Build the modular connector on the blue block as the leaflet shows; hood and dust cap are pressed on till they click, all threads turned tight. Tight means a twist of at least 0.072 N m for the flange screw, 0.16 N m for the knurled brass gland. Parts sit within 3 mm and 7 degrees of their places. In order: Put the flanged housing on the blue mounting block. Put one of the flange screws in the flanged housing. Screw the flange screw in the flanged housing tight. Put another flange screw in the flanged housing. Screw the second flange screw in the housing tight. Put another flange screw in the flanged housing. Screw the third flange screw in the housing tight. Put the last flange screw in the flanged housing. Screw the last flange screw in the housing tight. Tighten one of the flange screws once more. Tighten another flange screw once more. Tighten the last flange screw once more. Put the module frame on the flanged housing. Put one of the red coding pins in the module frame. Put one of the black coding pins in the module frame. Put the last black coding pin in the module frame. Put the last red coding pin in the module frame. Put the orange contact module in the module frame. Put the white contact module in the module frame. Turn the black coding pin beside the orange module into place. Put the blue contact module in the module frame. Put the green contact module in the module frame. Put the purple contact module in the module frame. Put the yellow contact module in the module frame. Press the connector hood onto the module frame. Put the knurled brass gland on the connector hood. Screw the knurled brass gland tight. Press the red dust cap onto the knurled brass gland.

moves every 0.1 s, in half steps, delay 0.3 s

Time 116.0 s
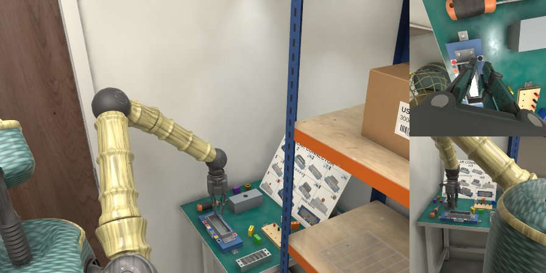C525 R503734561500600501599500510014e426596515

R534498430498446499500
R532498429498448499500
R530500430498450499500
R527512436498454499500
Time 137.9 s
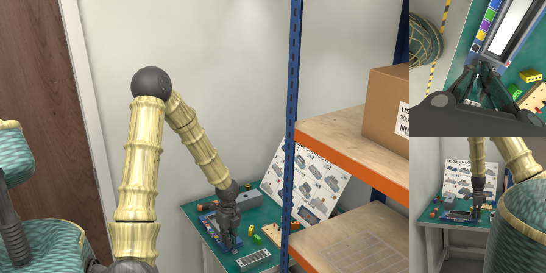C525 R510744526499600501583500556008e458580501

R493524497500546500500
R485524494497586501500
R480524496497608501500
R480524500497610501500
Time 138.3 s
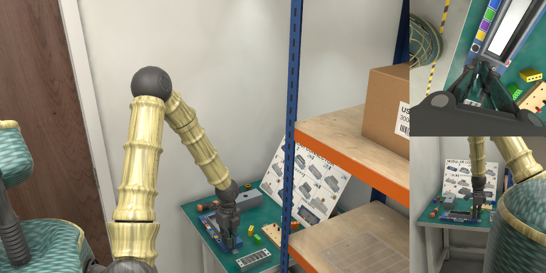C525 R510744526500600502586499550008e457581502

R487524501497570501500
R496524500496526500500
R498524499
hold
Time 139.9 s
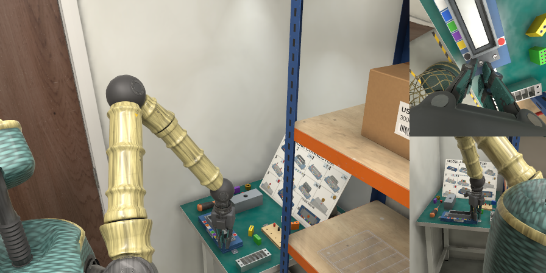C525 R506743525500600501597500475014e437588510

R513502501500432500500
R512502503500430500500
R511502505500430500500
R511502505498428499500
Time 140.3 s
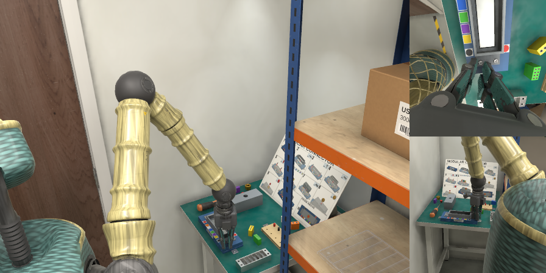C525 R508744525500600501599500512014e445584507

R508504506498432499500
R507504505500444500500
R507504505500460500500
R505504504500474500500
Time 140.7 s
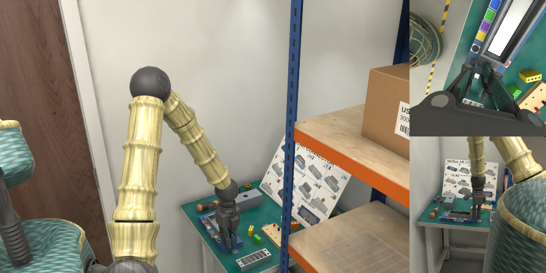C525 R510744526500600500579500561014e457580502

R501504503500482500500
hold
hold
R498504499500500500493
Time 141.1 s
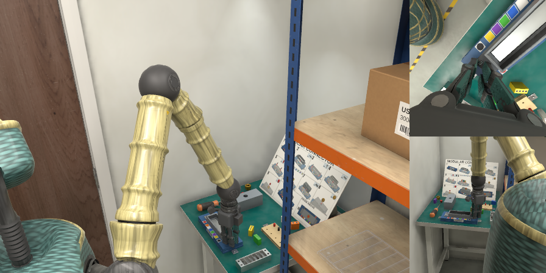C525 R511744527500600501557500582014e465579498

R498504499500502500493
R500504500500502500494
hold
hold
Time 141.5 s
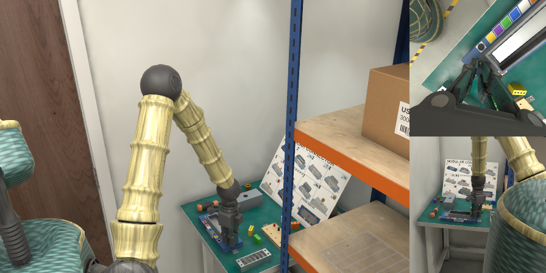C525 R511744527499600501557499582008e466578498

hold
R497502497498518499500
R495502496498534499500
R493502495501540498500
R493502495501540498500
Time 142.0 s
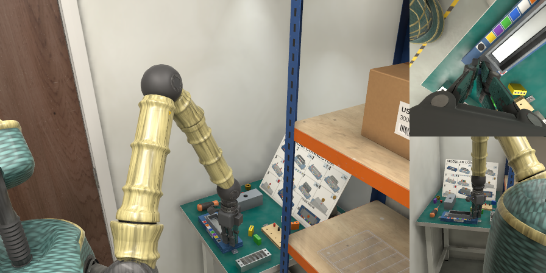C525 R511744527499600501560500580008e465579498

R495502496500530500500
R496502498497520501500
R499502497498516499500
R499502497500514500500
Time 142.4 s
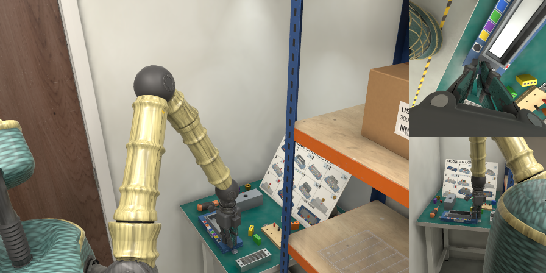C525 R510744526500600501579499562008e460579500

R500500500500496500500
hold
hold
hold
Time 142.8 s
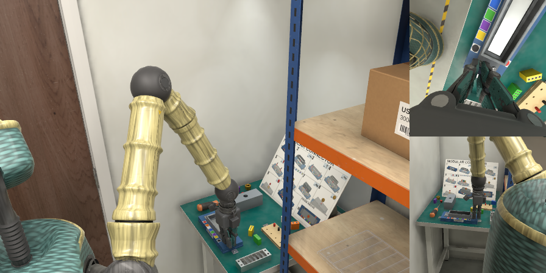C525 R510744526500600501583500556008e458580501

hold
R500512500
R498522499498508499500
R492524494497550501500
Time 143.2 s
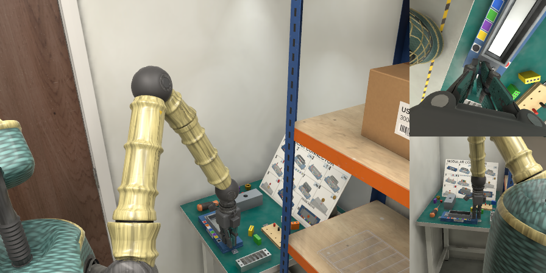C525 R510744526500600501581500559008e458580501

R485524494497594501500
R481524494498614499500
R479524498497610501500
R487524501497570501500
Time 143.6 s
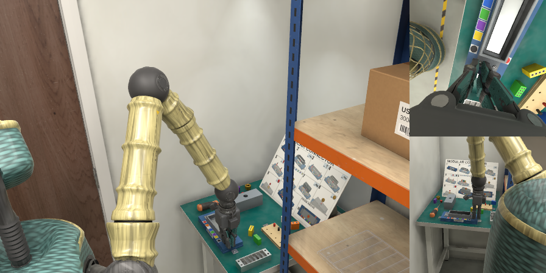C525 R508744526500600502596500527008e452582505

R494524500496526500500
R498524499
hold
R498522499495500502507
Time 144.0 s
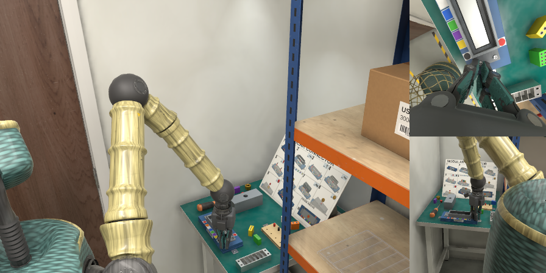C525 R506744525500600502597500475008e439587509

R498510499
R498498499
R500496500
hold
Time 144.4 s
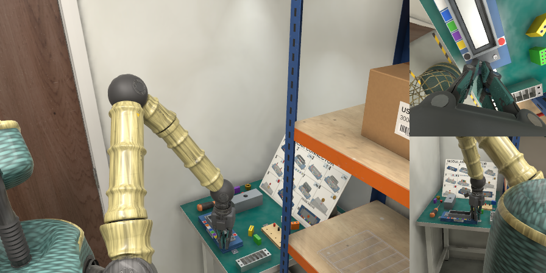C525 R506744525500600502597500475014e438587510

hold
hold
hold
R498482499
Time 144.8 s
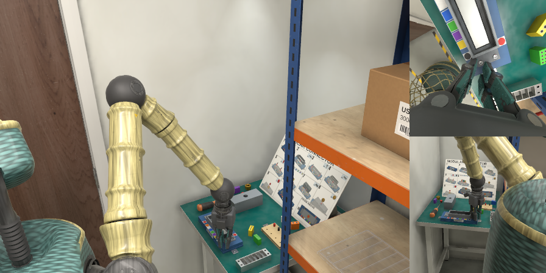C525 R506743525500600500597500475015e437588510

R503466497500504500500
R519460486501518498500
R534462475500532500500
R546472467500544500500
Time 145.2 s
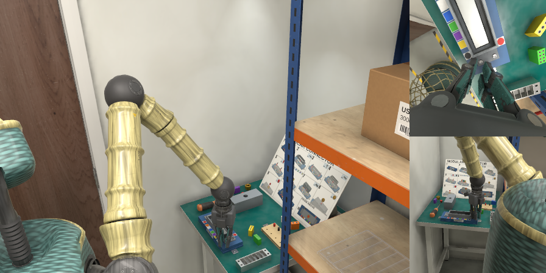C525 R506741525499600500597501475015e436588509

R552482463500554500500
R553488462500560500500
R552490463500560500500
R555494462500558500500
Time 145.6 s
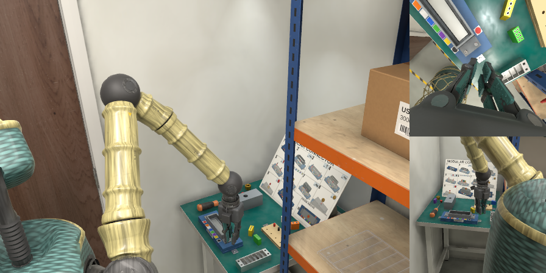C525 R515733519500600500584501445015e434587509

R555504462498554499500
R540526471498538499500
R519542486501520498500
R507540494501510498500e525522519
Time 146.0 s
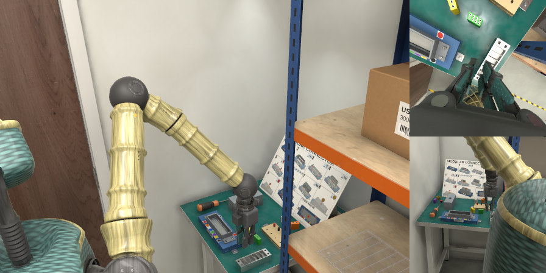C525 R528732510499600500552501415015e441591514

R501526498
R498514499
R498506499
R500502500
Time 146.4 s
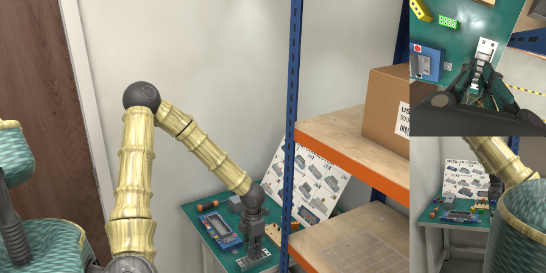C525 R530740508500600500543501410015e447596517

hold
hold
R502500494500498500540
R504500491
R503502493
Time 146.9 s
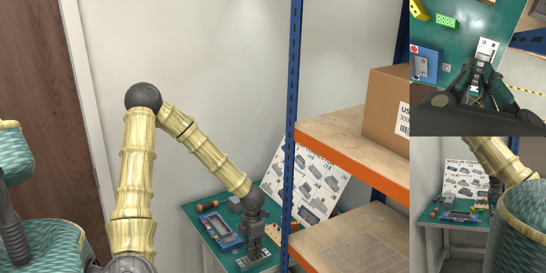C525 R530741508500600500543500410015e448596518

hold
R500506500
R500510500
R500514500
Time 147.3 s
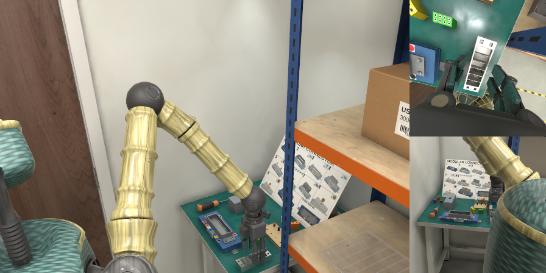C525 R531742507500600501544501410055e449596517

R500516500
R498512499
R498506499
hold
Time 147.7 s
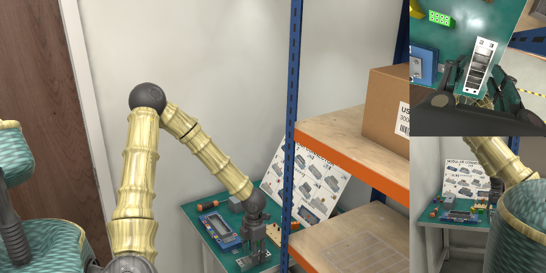C525 R531745507500600500544500410055e451597518

R500500500
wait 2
R500498500500500500460
R498498499500500500460
R498500499500500500460
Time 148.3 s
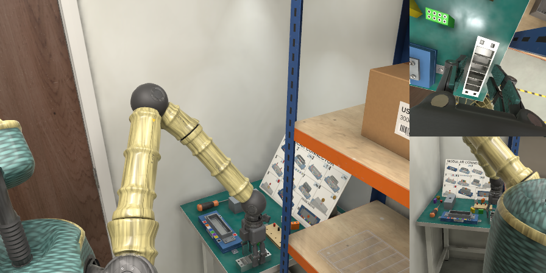C525 R531746507500600500544501410055e452598519

R500500500500500500490
R500500500500500500490
R500500500500500500490
hold
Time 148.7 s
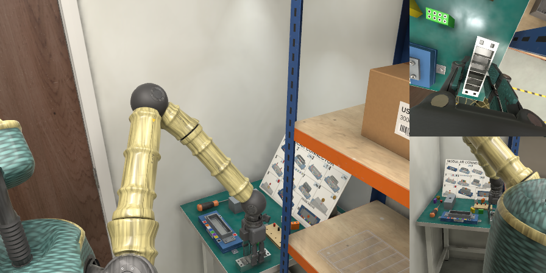C525 R531746507500600501544501410039e452597518

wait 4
R500482500
R496466505498496499500
R485454520498484499500
R471454538500470500500
R464462550500456500500
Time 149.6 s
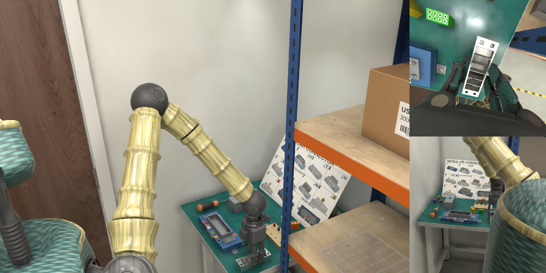C525 R531744507500600501544501410039e451597518

R461472555500446500500e454480481
R461476557500442500500e463482480
R461476555500440500500e473478476
R465478552502438501500e482476475
